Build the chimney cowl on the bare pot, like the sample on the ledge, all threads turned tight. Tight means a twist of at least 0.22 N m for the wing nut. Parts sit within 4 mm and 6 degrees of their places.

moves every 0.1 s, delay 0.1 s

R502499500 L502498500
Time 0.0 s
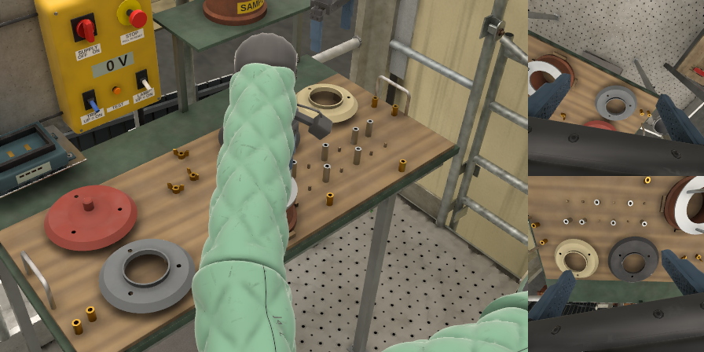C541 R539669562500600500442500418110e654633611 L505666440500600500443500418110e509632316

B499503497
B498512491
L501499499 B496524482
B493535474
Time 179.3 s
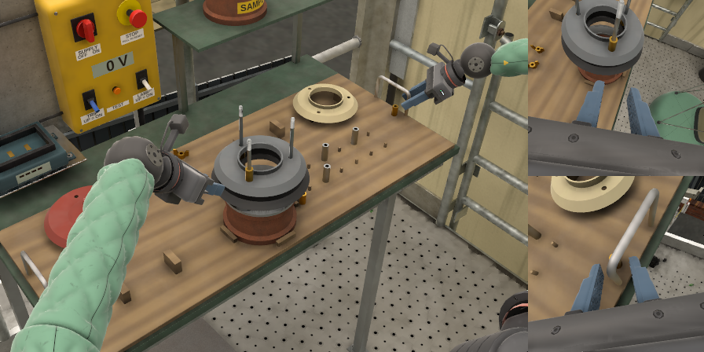C541 R597742610428568514520500598034e746666551 L482693470548568556576500435031e456651313

R501497498
R498500499
hold
hold
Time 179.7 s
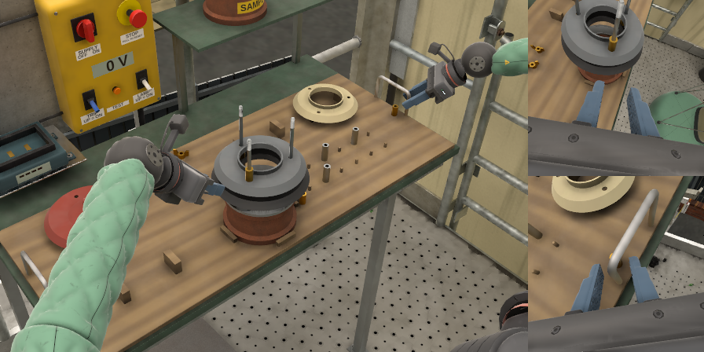C541 R597742610428568514520500598034e746666551 L482693470548568556576500435031e456651313

hold
R500498499
hold
R502497499
R503496499500499500500
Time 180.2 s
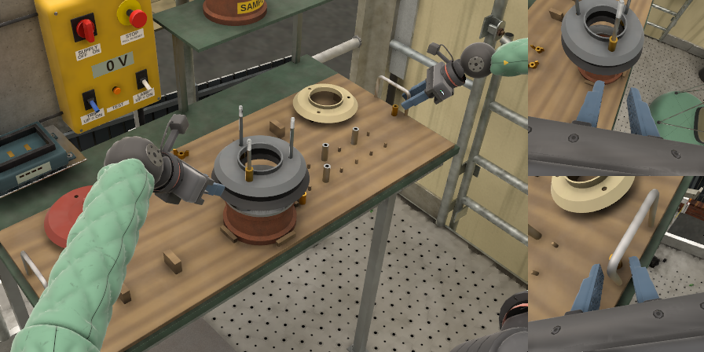C541 R597742610428568514520500598034e746666551 L482693470548568556576500435031e456651313

R501497499
R498500499
R498501499
hold
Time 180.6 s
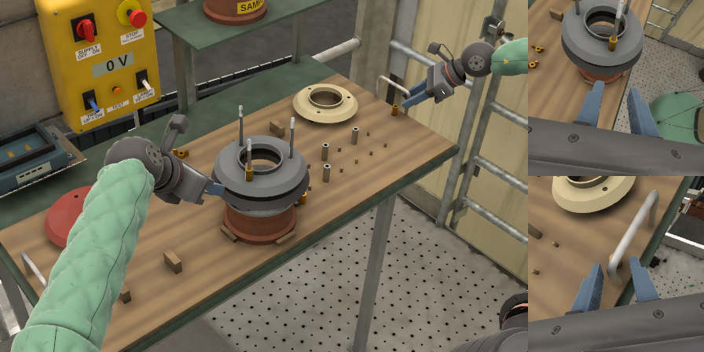C541 R597742610428568514519500598034e746666551 L482693470548568556576500435031e456651313

hold
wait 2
R502497498
R503496497
R501497497
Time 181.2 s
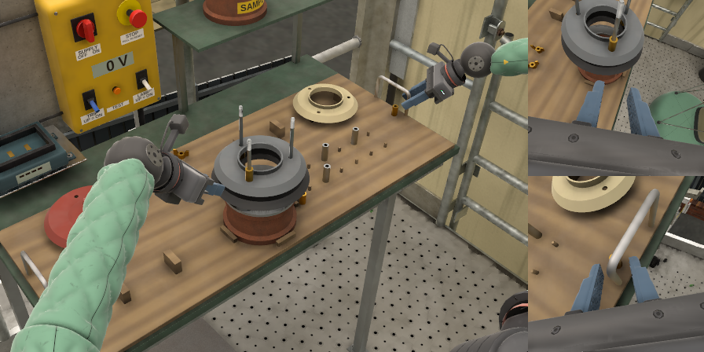C541 R597742610428568514519500598034e746666551 L482693471548568556576500435031e456651313

R498500499
R497500499
hold
hold
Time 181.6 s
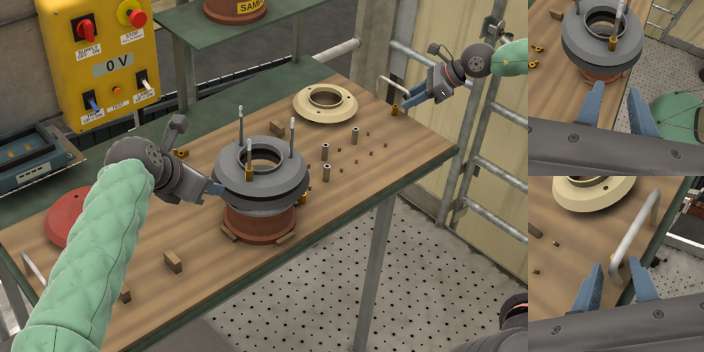C541 R597742610428568514519500598034e746666551 L482693470548568556576500435031e456651313

hold
hold
R502497499
R503496499
R501498499501501500500
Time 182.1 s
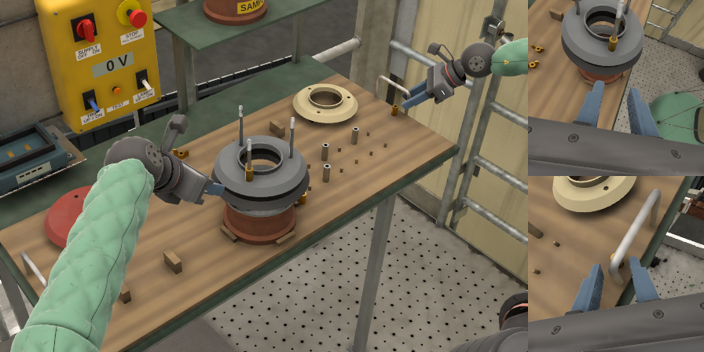C541 R597742610428568514519500598034e746666551 L482693471548568556576500435031e456651313

R499500500
R498500499500500500500
R499499499
hold
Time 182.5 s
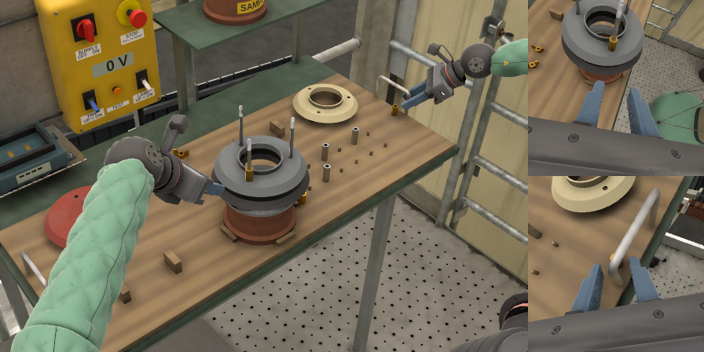C541 R597742610428568514519500598034e746666551 L482693470548568556576500435031e456651313

hold
R502497499
R503496499
R501497499
R498500499
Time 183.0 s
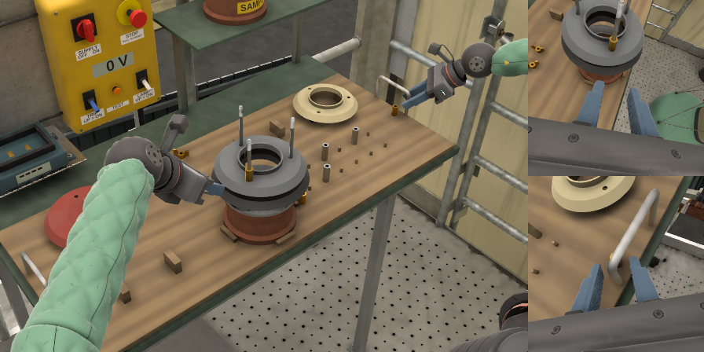C541 R597742610428568514519500598034e746666550 L482693471548568556576500435031e456651313

hold
hold
hold
hold
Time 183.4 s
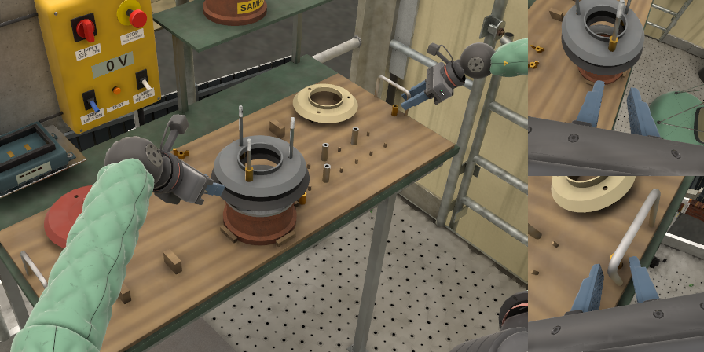C541 R597742610428568514519500598034e746666551 L482693471548568556576500435031e456651313

hold
R502497498
R503496498
R501497499
R498500499
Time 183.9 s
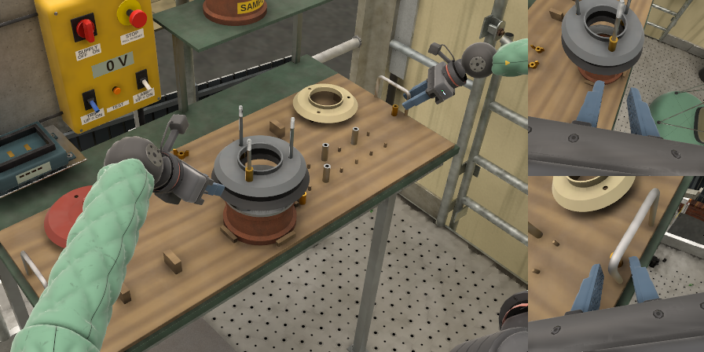C541 R598742610428568514519500598034e747666550 L482693470548568556576500435031e456651313

hold
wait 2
R500498499
hold
R502497499
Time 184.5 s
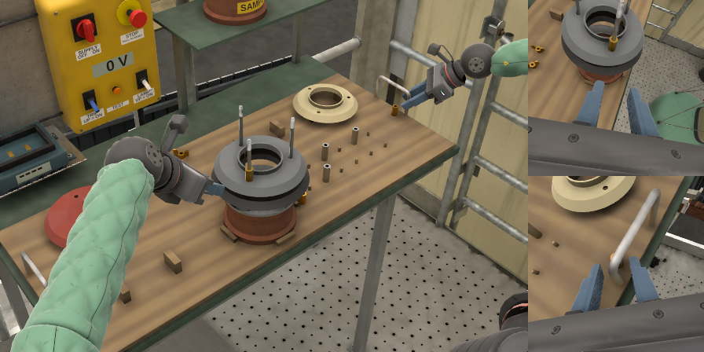C541 R597742610428568514519500598034e746666551 L482693470548568556576500435031e456651313

R503496500
R501497500
R498500500
hold
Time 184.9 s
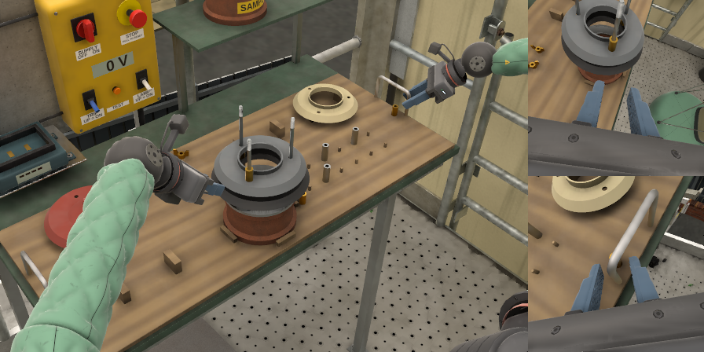C541 R597742610428568514519500598034e746666550 L482693470548568556576500435031e456651313

hold
hold
hold
hold
R502497498
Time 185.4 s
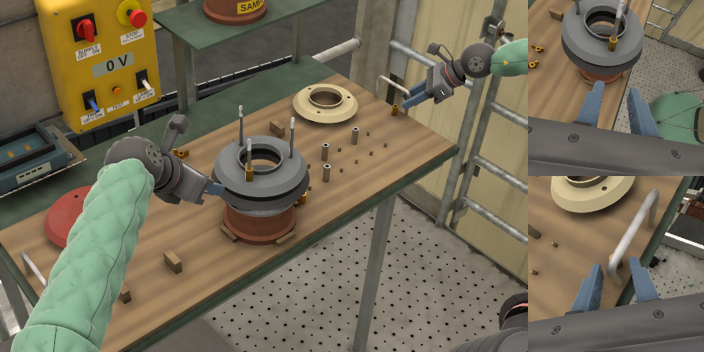C541 R597742610428568514519500598034e746666551 L482693470548568556576500435031e456651313

R503496497
R501497498
R498500499
R497500499
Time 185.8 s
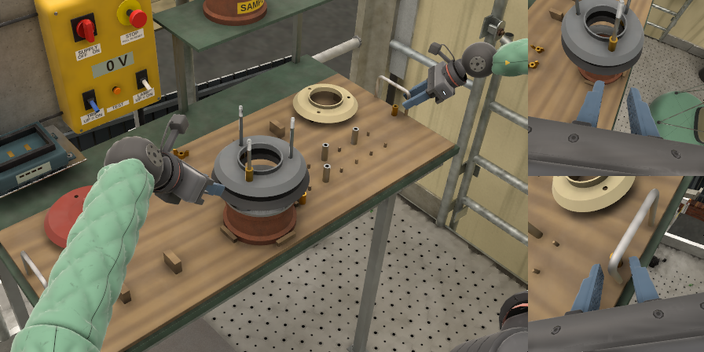C541 R597742610428568514519500598034e747666550 L482693470548568556576500435031e456651313

hold
R500498499
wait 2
R502497499
R504496498
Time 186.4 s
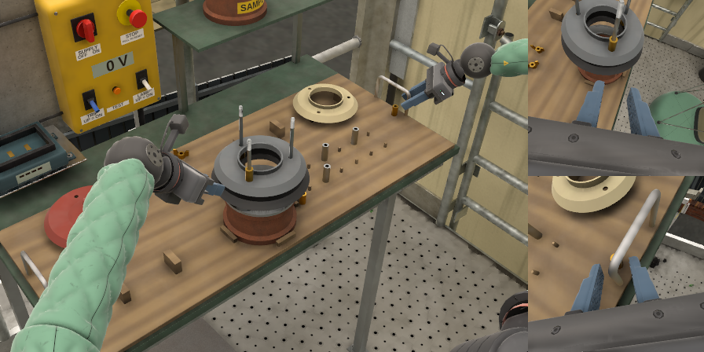C541 R597742610428568514519500598034e746666551 L482693470548568556576500435031e456651313

R501497498
R498500499
hold
hold
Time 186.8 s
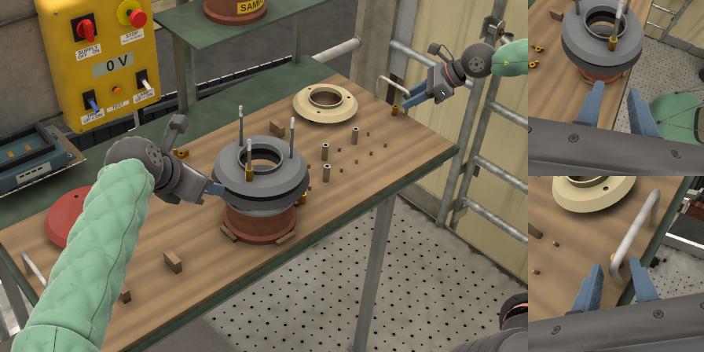C541 R597742610428568514519500598034e746666551 L482693470548568556576500435031e456651313

R500498499
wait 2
R502497499
R503496500
R501497500
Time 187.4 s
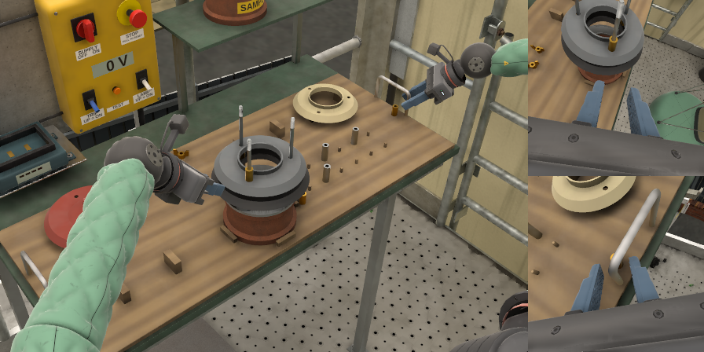C541 R597742610428568514519500598034e746666551 L482693471548568556576500435031e456651313

R498500500
hold
hold
hold
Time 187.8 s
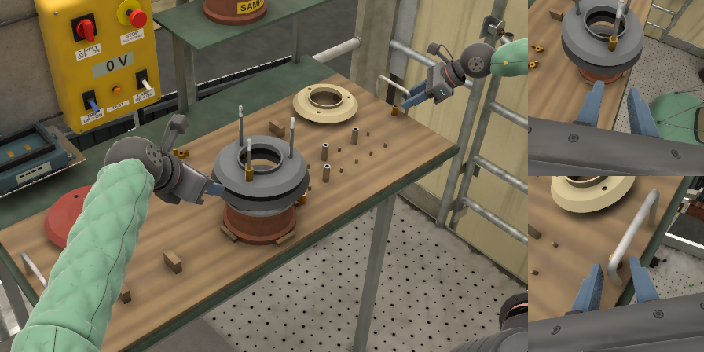C541 R597742610428568514519500598034e746666551 L482693471548568556576500435031e456651313

hold
hold
R502497498e495497503
R503496497
R501497498
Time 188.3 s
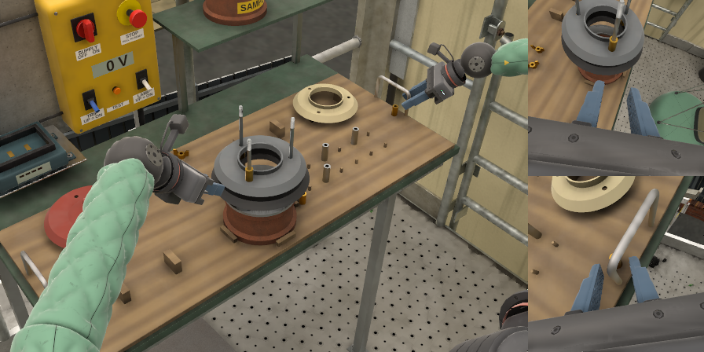C541 R597742610428568514519500598034e746666551 L482693471548568556576500435031e456651313

R498501499
hold
hold
hold
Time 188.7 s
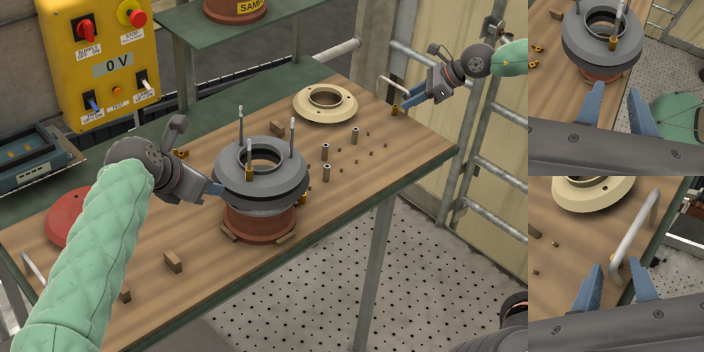C541 R597742610428568514519500598034e746666551 L482693471548568556576500435031e456651313

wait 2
R502497499
R503496499
R501498499
R498500500
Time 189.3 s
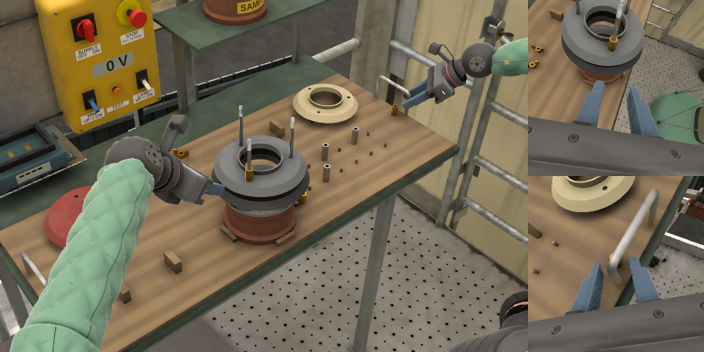C541 R598742610428568514519500598034e746666550 L482693471548568556576500435031e456651313

hold
R499499499
hold
hold
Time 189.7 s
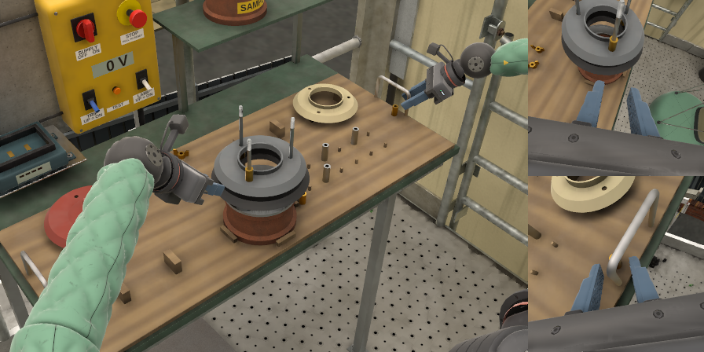C541 R597742610428568514519500598034e746666551 L482693471548568556576500435031e456651313

R502496498
R503495498
R501497498
R498500499
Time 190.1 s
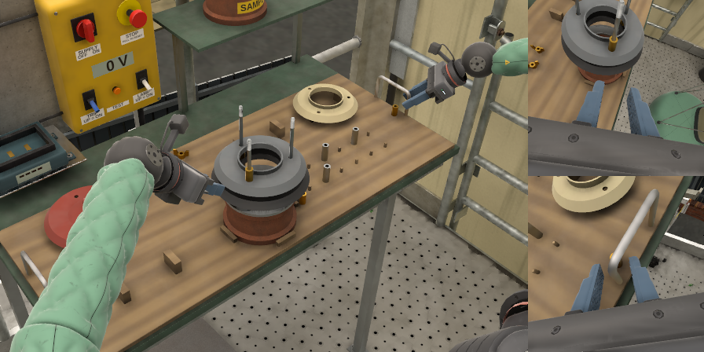C541 R598741610428568514519500598034e746666550 L482693470548568556576500435031e456651313

R498501499
hold
hold
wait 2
R502496499
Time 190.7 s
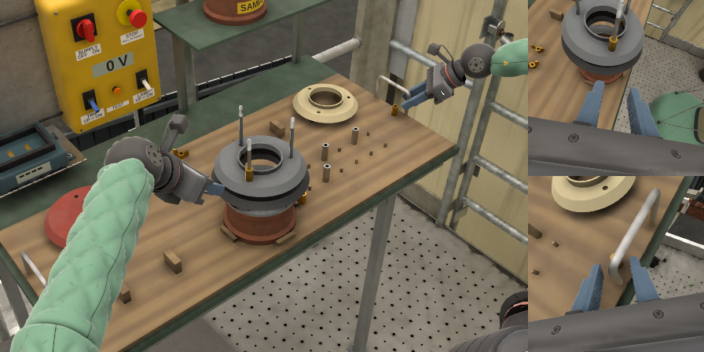C541 R597742610428568514519500598034e746666551 L482693471548568556576500435031e456651313

R503495498
R501497498
R498501499
R497501500
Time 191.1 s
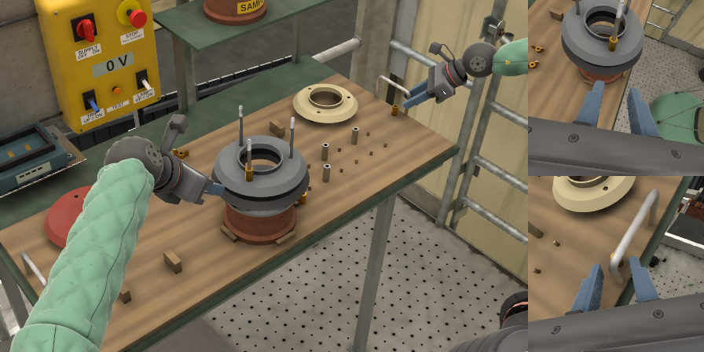C541 R598741610428568514519500598034e747666550 L482693471548568556576500435031e456651313

hold
hold
hold
hold
hold
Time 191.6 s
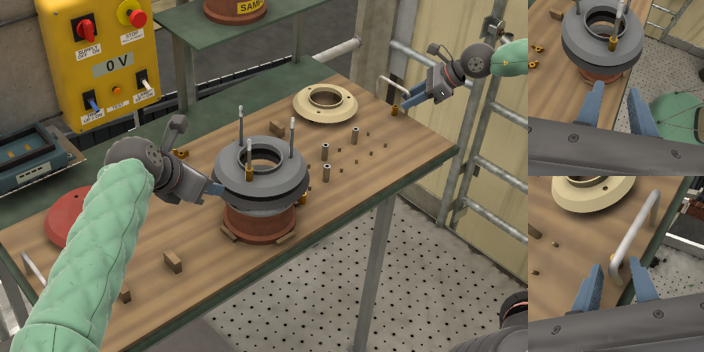C541 R597742610428568514519500598034e746666551 L482693471548568556576500435031e456651313

R502497498
R503496498
R502497499
R498500500
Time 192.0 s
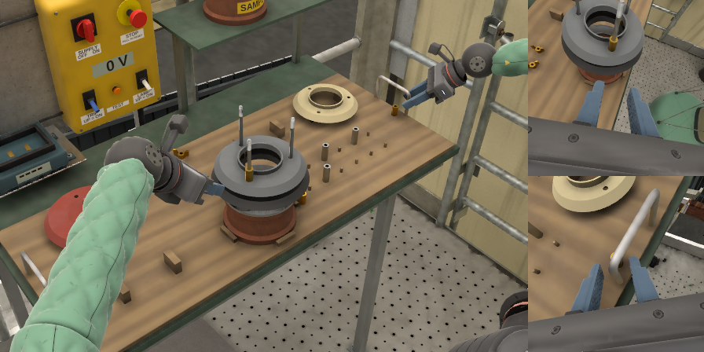C541 R598742610428568514519500598034e747666550 L482693471548568556576500435031e456651313

hold
hold
hold
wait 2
R502497499
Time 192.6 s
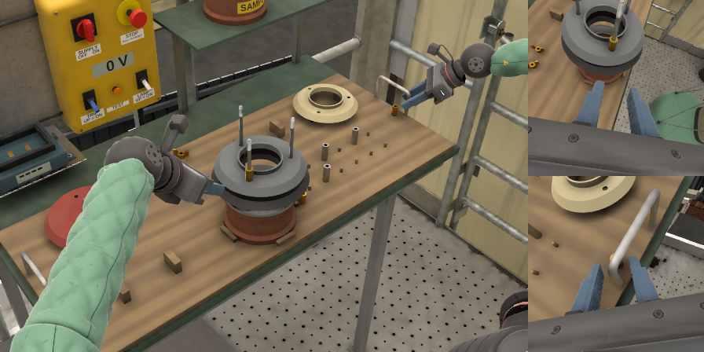C541 R597742610428568514519500598034e746666551 L482693471548568556576500435031e456651313

R503496499
R501497499
R498500500
hold
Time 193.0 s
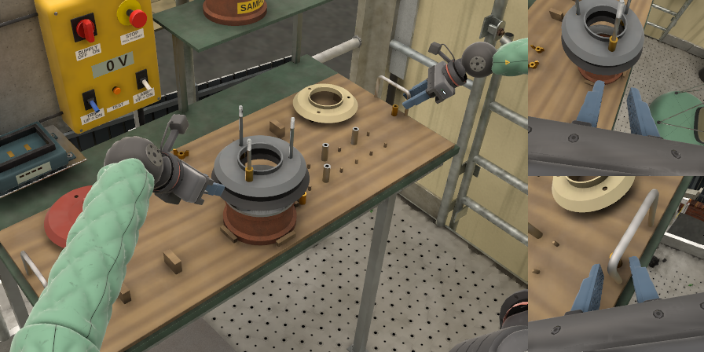C541 R597742610428568514519500598034e746666550 L482693470548568556576500435031e456651313

hold
hold
hold
hold
R502497498
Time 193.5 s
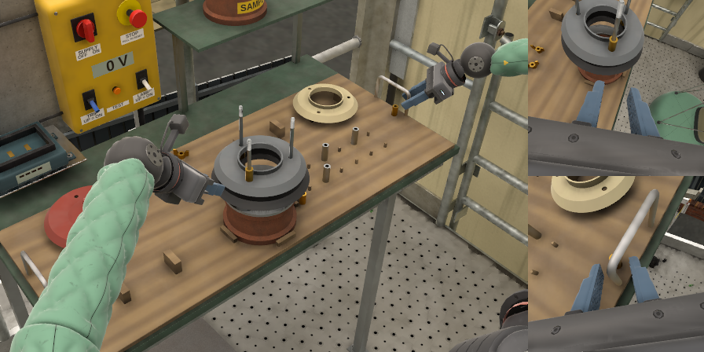C541 R597742610428568514519500598034e746666551 L482693470548568556576500435031e456651313

R503496497
R501497498
R498500499
R497501499
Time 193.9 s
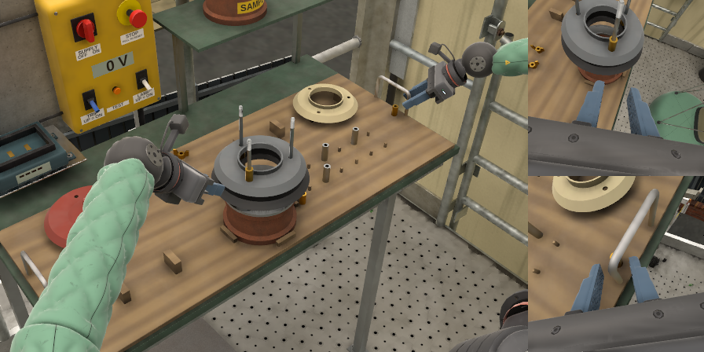C541 R598742610428568514519500598034e747666550 L482693470548568556576500435031e456651313

hold
hold
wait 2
R502496499
R503495500
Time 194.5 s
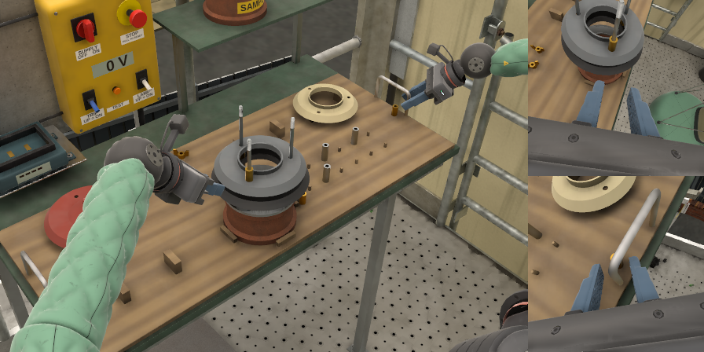C541 R597742610428568514519500598034e746666551 L482693470548568556576500435031e456651313

R502497500
R499501500
R498501499
hold
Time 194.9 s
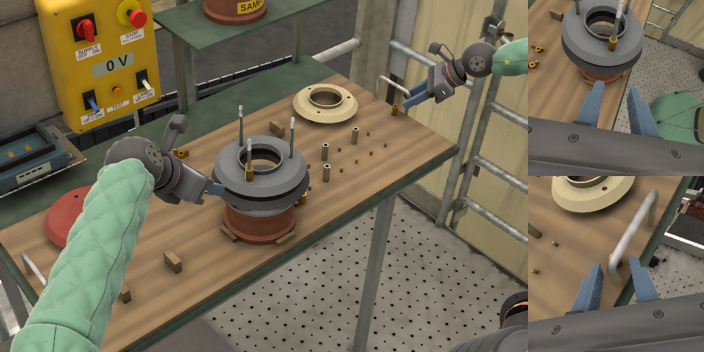C541 R597742610428568514519500598034e746666551 L482693470548568556576500435031e456651313

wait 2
R500498499
hold
R502497499
R503496498
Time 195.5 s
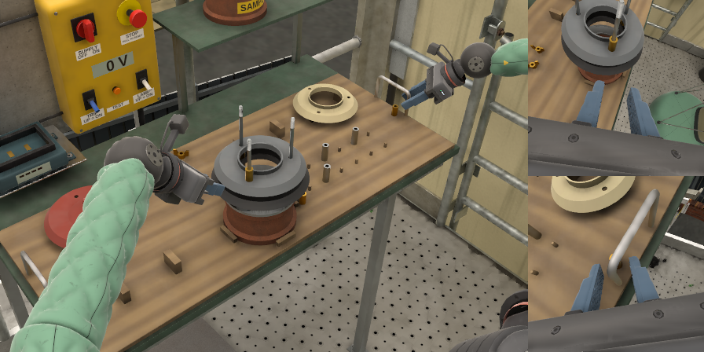C541 R597742610428568514519500598034e746666551 L482693470548568556576500435031e456651313

R501497498
R498500499
hold
hold
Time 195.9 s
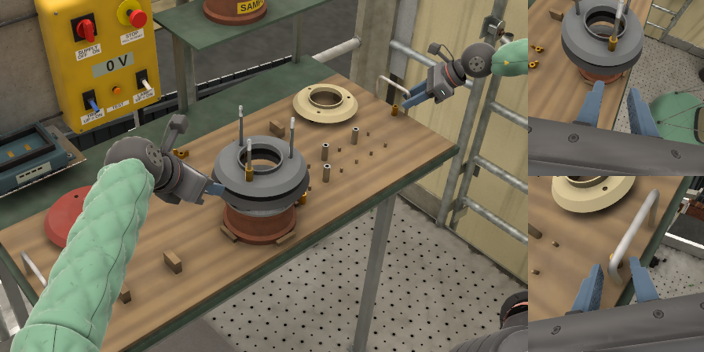C541 R597742610428568514519500598034e746666551 L482693470548568556576500435031e456651313

hold
R500498499
hold
R502497498
R503496497
R501497498
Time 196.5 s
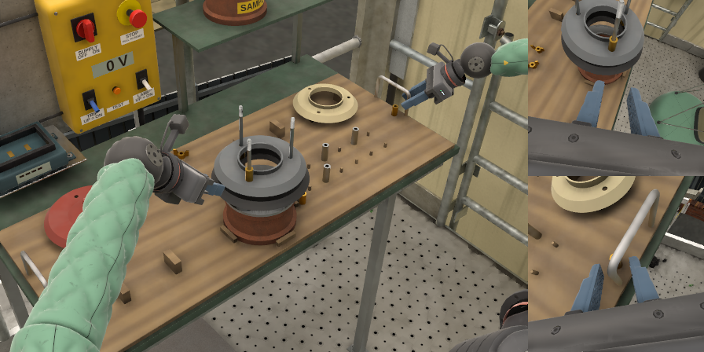C541 R597742610428568514519500598034e746666551 L482693471548568556576500435031e456651313

R498500499
Re489495506
hold
hold
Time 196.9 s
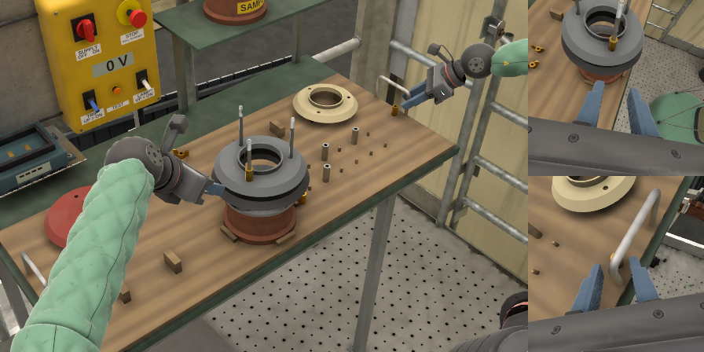C541 R597742610428568514519500598034e746666551 L482693471548568556576500435031e456651313

R500498499
hold
R502497499
R503496498
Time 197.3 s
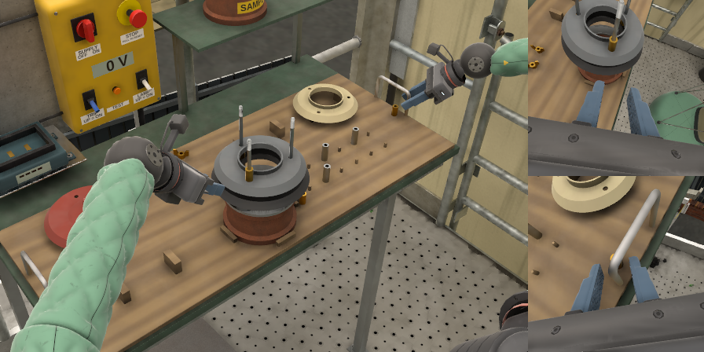C541 R597742610428568514519500598034e745665551 L482693470548568556576500435031e456651313

R501497498
R498500499
hold
hold
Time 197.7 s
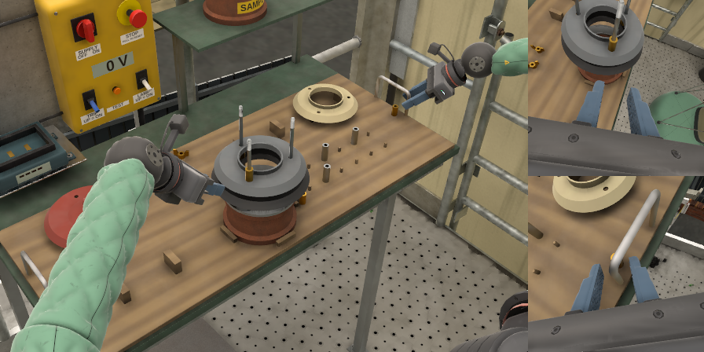C541 R597742610428568514519500598034e746665551 L482693470548568556576500435031e456651313

R500498499
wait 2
R502497500
R504496500
R502498500
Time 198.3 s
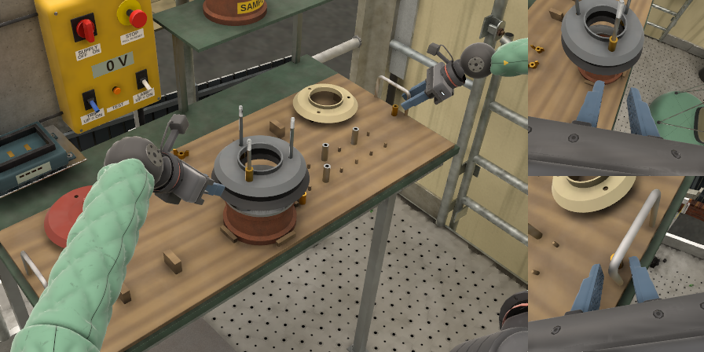C541 R597742610428568514519500598034e746665551 L482693470548568556576500435031e456651313

R498500500
hold
hold
hold
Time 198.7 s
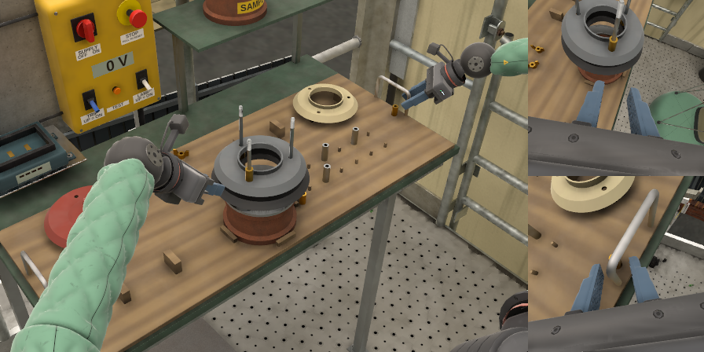C541 R597742611428568514519500598034e745665551 L482693470548568556576500435031e456651313

hold
hold
R502497498
R504496498
R502497499
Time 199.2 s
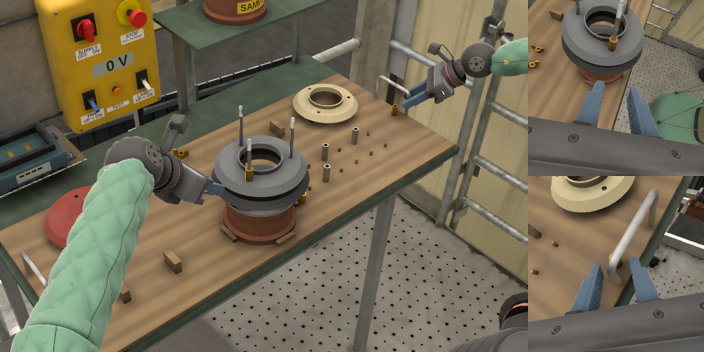C541 R597742610428568514519500598034e746665551 L482693471548568556576500435031e456651313

R498500499
hold
hold
hold
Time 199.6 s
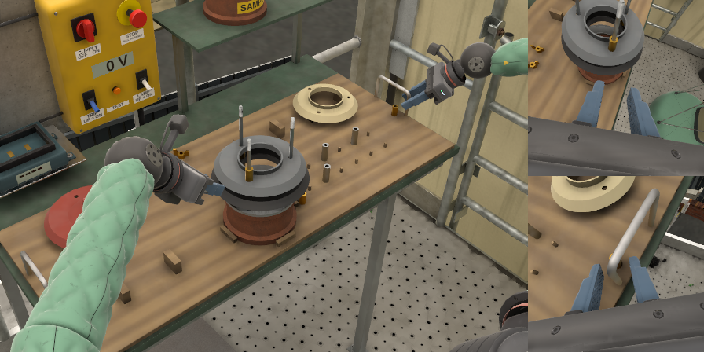C541 R597742610428568514519500598034e746665551 L482693471548568556576500435031e456651313

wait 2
R501497499
R502496499
R501498499
R498500499
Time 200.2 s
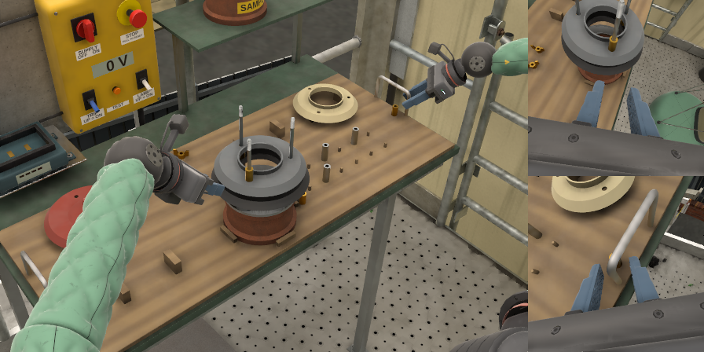C541 R598742610428568514519500598034e746665550 L482693471548568556576500435031e456651313

hold
R499499499
hold
hold
R502496498
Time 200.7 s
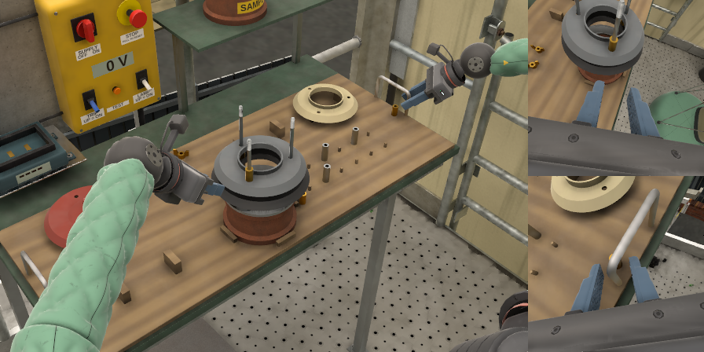C541 R597742610428568514519500598034e745665551 L482693471548568556576500435031e456651313

R503495497
R501497498
R498500499499500500500
hold
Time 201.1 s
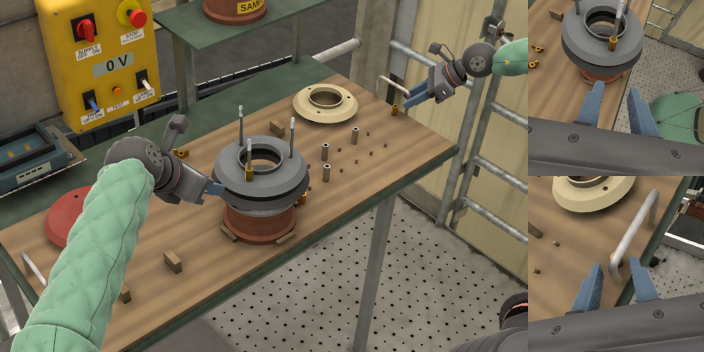C541 R598741610428568514519500598034e746666550 L482693470548568556576500435031e456651313

hold
hold
hold
R500499499
R500499499
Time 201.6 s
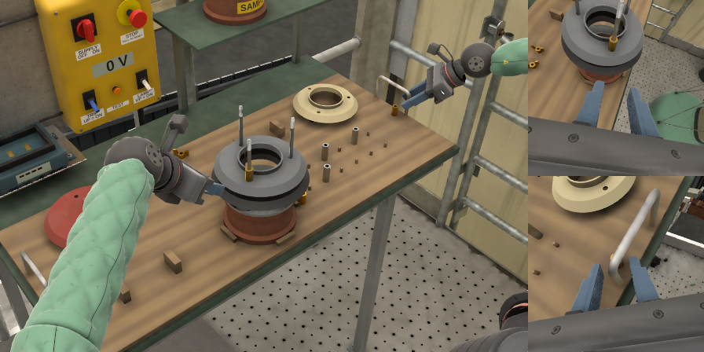C541 R597742610428568514519501598034e746666551 L482693470548568556576500435031e456651313

R502497499
R503495498
R501497499
R498500499
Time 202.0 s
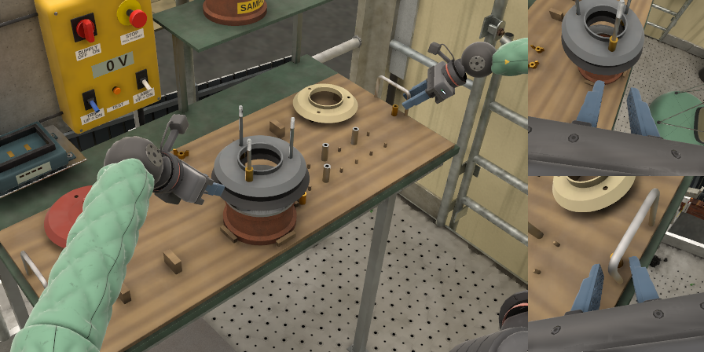C541 R597741610428568514519501598034e746666550 L482693471548568556576500435031e456651313

R498501499
hold
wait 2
R500498499
hold
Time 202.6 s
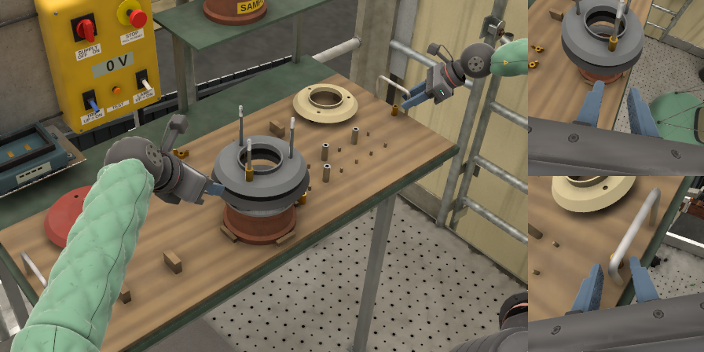C541 R597742610428568514519501598034e746666551 L482693470548568556576500435031e456651313

R502497499501500500500
R503496499
R501497500
R498499500
R498500500
